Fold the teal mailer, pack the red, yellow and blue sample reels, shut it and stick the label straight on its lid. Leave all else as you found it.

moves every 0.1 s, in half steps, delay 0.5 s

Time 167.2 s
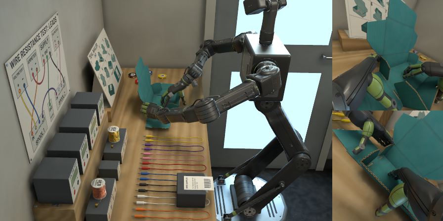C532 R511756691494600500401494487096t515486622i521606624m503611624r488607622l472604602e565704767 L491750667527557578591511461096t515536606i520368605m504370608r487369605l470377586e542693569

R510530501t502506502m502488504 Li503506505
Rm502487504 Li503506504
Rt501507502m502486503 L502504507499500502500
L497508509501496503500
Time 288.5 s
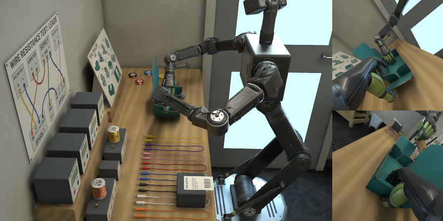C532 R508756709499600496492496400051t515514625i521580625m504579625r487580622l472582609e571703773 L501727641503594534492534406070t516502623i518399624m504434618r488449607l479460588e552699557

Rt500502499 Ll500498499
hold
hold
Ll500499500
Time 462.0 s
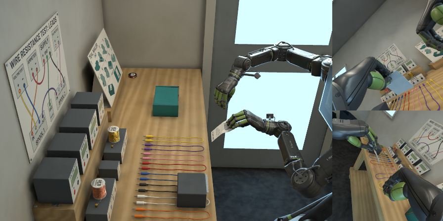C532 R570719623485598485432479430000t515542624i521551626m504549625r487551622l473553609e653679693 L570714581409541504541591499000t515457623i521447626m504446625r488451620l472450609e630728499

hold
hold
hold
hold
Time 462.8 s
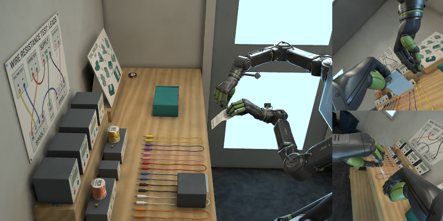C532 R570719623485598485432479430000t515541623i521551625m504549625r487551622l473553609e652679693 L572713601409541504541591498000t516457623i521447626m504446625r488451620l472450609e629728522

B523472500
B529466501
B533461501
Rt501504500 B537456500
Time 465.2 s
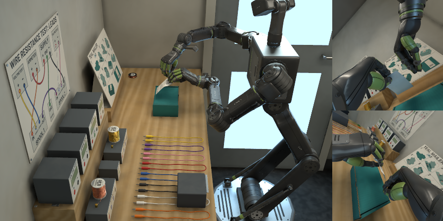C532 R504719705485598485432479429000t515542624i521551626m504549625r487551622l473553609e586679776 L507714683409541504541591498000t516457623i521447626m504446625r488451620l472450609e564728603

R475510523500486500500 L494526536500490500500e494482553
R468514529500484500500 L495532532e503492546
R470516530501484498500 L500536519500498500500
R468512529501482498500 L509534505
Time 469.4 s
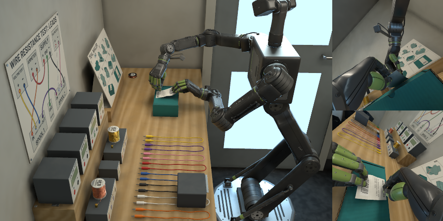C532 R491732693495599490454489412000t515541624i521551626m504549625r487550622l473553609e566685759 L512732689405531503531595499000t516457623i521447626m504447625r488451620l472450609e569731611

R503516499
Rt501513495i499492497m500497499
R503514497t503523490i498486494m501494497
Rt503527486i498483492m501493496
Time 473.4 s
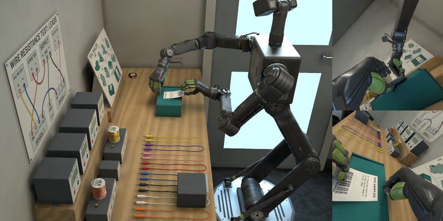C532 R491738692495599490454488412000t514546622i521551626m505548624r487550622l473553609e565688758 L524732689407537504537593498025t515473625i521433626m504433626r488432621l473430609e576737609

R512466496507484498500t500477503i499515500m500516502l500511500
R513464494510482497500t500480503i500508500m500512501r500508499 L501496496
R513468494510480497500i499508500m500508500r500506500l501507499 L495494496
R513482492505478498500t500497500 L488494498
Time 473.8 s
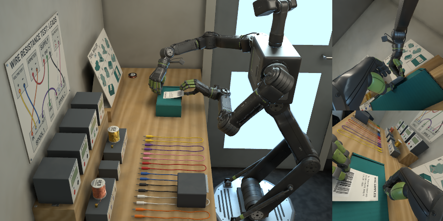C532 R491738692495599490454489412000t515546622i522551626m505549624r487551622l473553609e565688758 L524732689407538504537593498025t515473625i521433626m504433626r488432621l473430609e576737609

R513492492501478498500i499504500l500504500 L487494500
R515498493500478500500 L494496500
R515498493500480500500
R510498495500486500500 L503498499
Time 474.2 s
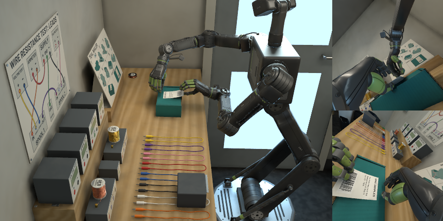C532 R492732692498600494463494407021t515528624i522564625m504565626r487564622l472566609e564685756 L524732689407538504537593498025t515473625i521433626m504433626r488432621l473430609e575737609

hold
hold
L495498496
L489498496
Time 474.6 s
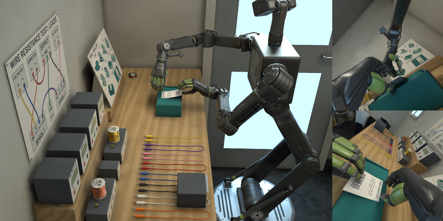C532 R495730691499600496478496402028t515525624i521568625m504568626r487568622l473571609e562685754 L521732689407537504537593498025t515473625i521433626m504433626r488432621l473430609e575736609

L486498497
L488498498
L492498497
L496496499
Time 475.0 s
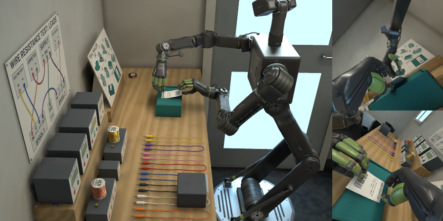C532 R496730690500600496485496401028t515525624i521568625m504568626r487568622l473571609e561685754 L521732689407538504537593498025t515473625i521433626m504433626r488432621l473430609e575737609

L499496497
hold
hold
hold
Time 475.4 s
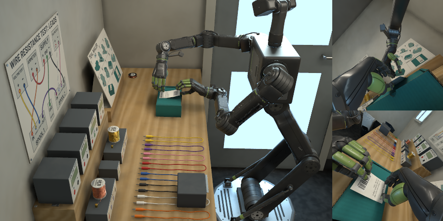C532 R496730690500600496484496401028t515525624i521568625m504568626r487568622l473571609e561685753 L518732689407538504538593498025t515473625i521433626m504433626r488432621l473430609e574736609

hold
hold
hold
R507508498 L503498497
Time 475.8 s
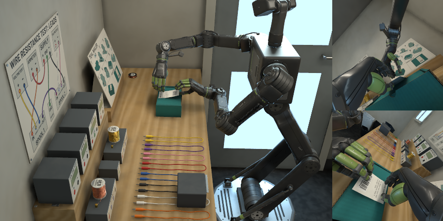C532 R496730690500600496484496401028t515525624i521568625m504568626r487568622l473571609e561685754 L517732689407538504537593498025t515473625i521433626m504433626r488432621l473430609e573736609

R513528498
R515540499
R511540500
R505528498
R503520497
R503520497 L501498498
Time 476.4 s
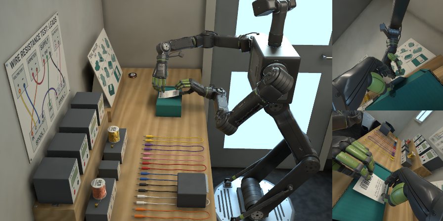C532 R497732690500600496484496401028t515525624i521568625m504568626r487569622l473571609e562685754 L517732688407538504537593498025t515473625i521433626m504433626r488432621l473430609e573736609

hold
R503522499
hold
hold
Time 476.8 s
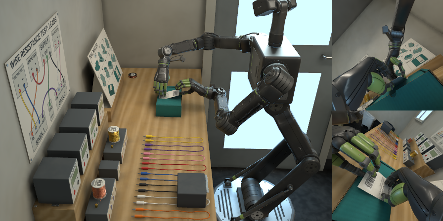C532 R498738691499600496484496401028t515525624i521568625m504568626r487569622l473571609e563689755 L518731689407537504537593498026t515474625i521433626m504433626r488432621l473430609e573736609

hold
R505522498503498499500t499500501
R503522497510498497500
R503520497510500497500m500501500
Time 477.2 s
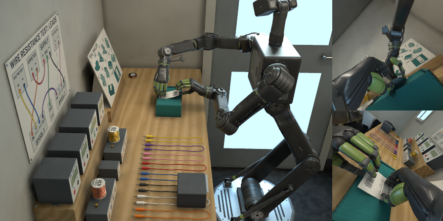C532 R498738691499600497484497401028t515525624i521568625m504568625r487569622l473571609e563689754 L518731689407537504537593498026t515474625i521433626m504433626r488432621l473430609e573736609

R504522499
Rt499502500
Ri500502501
R504522501
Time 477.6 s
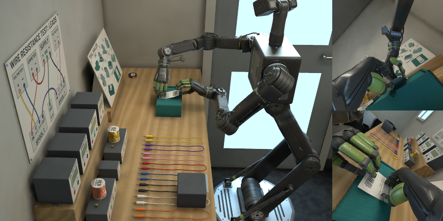C532 R498738690499600499485499401028t515525624i521568625m504568625r487569622l473571609e562689754 L518731689407537504537593498026t515474625i521433626m504433626r488432621l473430609e573736609

Rt499502500m501503501
hold
Rt499503499i500502501 L498498499501500492500
L494498500500500477500
Rt498503499i501503501 L492498499499500466500e492494504
Rm499503502 L494498498498500463500e481484506
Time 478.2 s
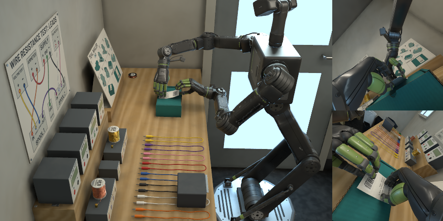C532 R498738690500600501484501401028t515524625i521567625m504567625r487569622l473571609e561688753 L518731689407537504537593498026t515474625i521433626m504433626r488432621l473430609e573736609

L494496498498500463500e474478508
Ri500504501 L496498499498500463500e473474510
L496498499498500463500e473472510
Ri501505501 L496498499499500466500e473472510
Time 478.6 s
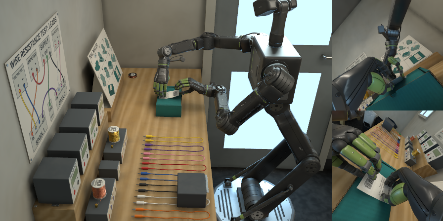C532 R498738690500600501484501401027t515525625i521567625m505568625r487569622l473571609e562688753 L517732689411545504545589498026t515474625i521433626m504433626r488432621l473430609e574736609

Ri501505501 L499498497498500476500e478478507
Rt500501500 L501500498498500489500
Ri501506501m499504502
hold
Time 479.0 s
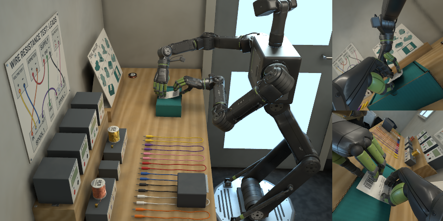C532 R498738690499600500484500401026t514526624i521567625m504568625r487569622l473571609e562688753 L516733689429570503570571497026t515474625i521433626m504433626r488432621l473430609e569732610

hold
hold
Ri500506501m500504503
Rt501500500 L497500497
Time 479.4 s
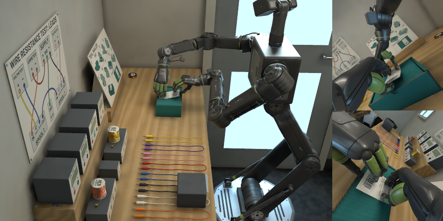C532 R498738690499600500484500401026t515526624i521567625m504568625r487569622l473571609e562688753 L517733689440580503580560496026t515474625i521433626m504433626r488432621l473430609e565727611

hold
hold
hold
Rt500499500 L503498499
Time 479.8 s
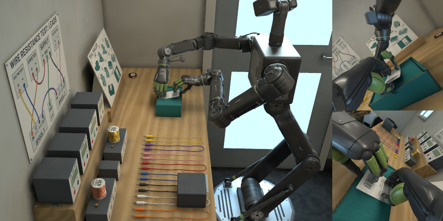C532 R498738690499600501485500401027t514526624i521568625m504568625r487569622l473571609e562688753 L517733689440580502580560496026t515474625i521433626m504433626r488432621l473430609e565727611

L505498498501500498500e493492502
L509498499e487488500
Rm499505503 L510498497501500498500e487488500
L510498497e491490501
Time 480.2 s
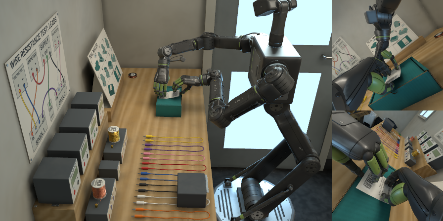C532 R498738690499600500485500401027t515526624i521568625m504568625r487569622l473571609e562688753 L516733689440580502580560496026t515474625i521433626m504433626r488432621l473430609e565727611

Ri500505501 L508498496499500497500e491488501
Ri500505502 L510498497e490488503
Rm500506504 L509498499501500498500e490488503
Rt501499501 L507498498e493490502
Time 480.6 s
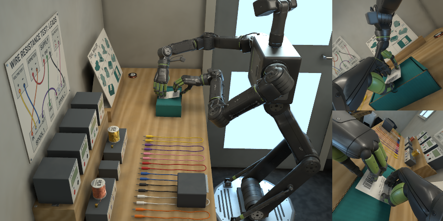C532 R498738690499600500485500401027t515526624i521568625m504568625r487569622l473571609e562688753 L518733689441580503580559496026t515474625i521433626m504433626r488432621l473430609e563726611

Rt501500500i500506501 L503498499501500498500
Rm500507503
Rt500501500
hold
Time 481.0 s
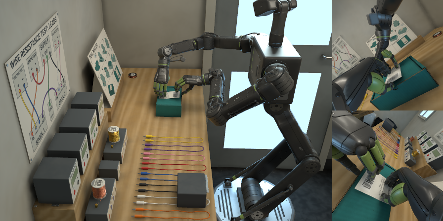C532 R498738690499600500485500401027t515525624i521568625m504567625r487569622l473571609e562688753 L520733688442581502581558496026t515474625i521433626m504433626r488432621l473430609e561724611

R504516501t500505500i500495500m500496501r500494500l500495500 L503496480499500497500
R506504502i500494500m500495500 L508494448500502494500
R506494502t500505500i500492500m500494500r500494500l500495500 L507498420500504489500e493506423
R505486504t500504500i500492499m500494499r500494500l500495500 L501508403499502485500e497504408
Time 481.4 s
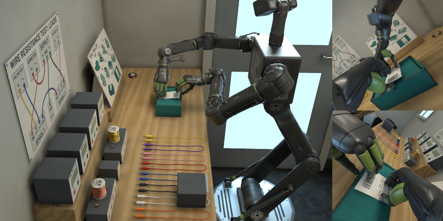C532 R498738690499600500485500401028t515525624i521568626m504568626r487569622l473571609e562688753 L520733688443582503582557496026t515474625i521433626m504433626r488432621l473430609e560722611

R502480501500506500500t499504500i500493499m500494500r500494500l500495500 L497518414498500487500e506506419
R497482501495520502500t499504500i500493500m500495500r500494500l500495500 L497524442499500491500e510506442
R494486504490528503500t500504500i500495500m500495500r500494500l500495500 L499520472499500496500
R492488506489530502500t500505500i500494500m500494500r500494500l500495500
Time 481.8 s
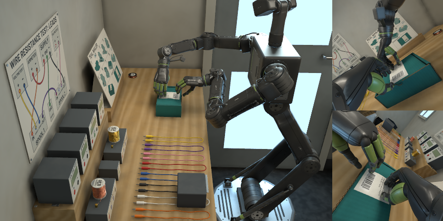C532 R498737690500600501485501401020t516530624i521564626m504564626r487563622l473567609e562688753 L521733681446584503584554495026t515474625i521433626m504433626r488432621l473430609e560723606

R490490503490530505500t500505500m500494500l500495500 L501502498
R490490503490530505500t500505500m500495500l500495500
R491494501492524504500t500505500l500496500
R487502500t501507498i500496498m500498499
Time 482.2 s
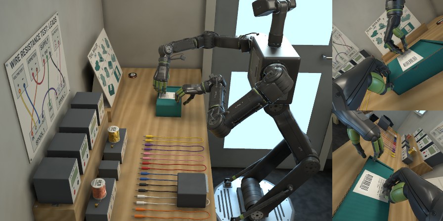C532 R497735691499600499475499403007t515534624i521556626m504558626r487556622l473561609e563687755 L520737666453588503588547494026t515474625i521433626m504433626r488432621l473430609e561725589

R490504499t502516494i499491496m500496498
R494502498500500500500t502517493i499490496m500496498
R501498498t501511496i499493498m500497499
Rt501502499i499497499m501500500
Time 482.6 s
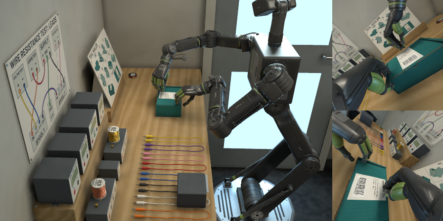C532 R495733692496600491455490411000t515539625i521551626m504551626r487551622l473554609e567687760 L520738666453588503588547494026t515474625i521433626m504433626r488432621l473430609e561725587

Rt501500500i500497499
Ri500498499
Rt501503499
Rt500503499 L504498499
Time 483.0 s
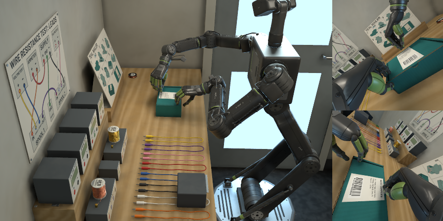C532 R493734692495599491452490413000t515544624i521551626m504549625r487551622l473553609e567688760 L520738665453588503588547494026t515474625i521433626m504433626r488432621l473430609e561725587

hold
Ri500501500
hold
hold
hold
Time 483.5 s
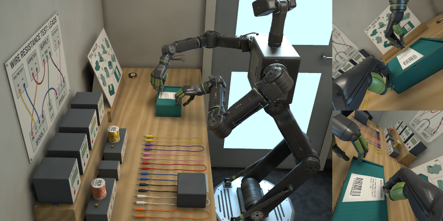C532 R493733692495599491452490413000t514540625i521549625m505549625r487551622l473553609e567688760 L520738666453588503588547494026t515474625i521433626m504433626r488432621l473430609e561725587

Rt501503498
hold
Rt501504498
hold
L501510496
L502524494
L502522494
L502520494
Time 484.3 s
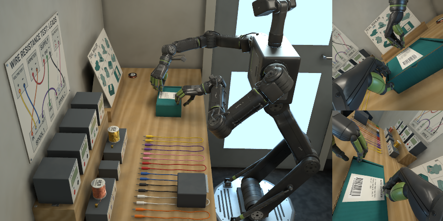C532 R493733692495599491452490413000t514539624i521548625m505549625r487551622l473553609e567688760 L521738666453588503588547494026t515474625i521433626m504433626r488432621l473430609e561725588

L500516494
R499500497i501502500 Lm501502501
Lm501503501
hold
